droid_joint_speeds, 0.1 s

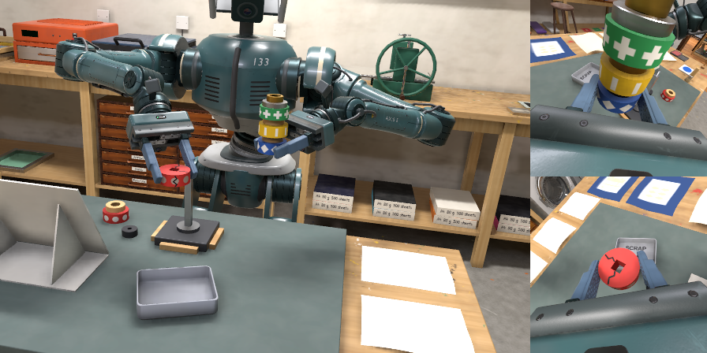R joints 99 24 -96 81 -103 40 27, 648 9 213, 62 51 -60, 64 -77 0, 55. L joints 55 68 -50 123 71 -28 -169, 512 156 237, 69 -68 -25, -70 -71 -1, 55. Torso joints 357. Base. Camera 1483 294 546, -93 -14 -35, -17 98 6

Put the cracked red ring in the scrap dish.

[-0.44, -0.24, -0.07, -0.54, -0.09, -0.37, -0.25, 0.59, 0.00, 0.00, 0.00, 0.00, 0.00, 0.00, 0.00, 0.59, 0.000, 0.000, 0.000, 0.00]
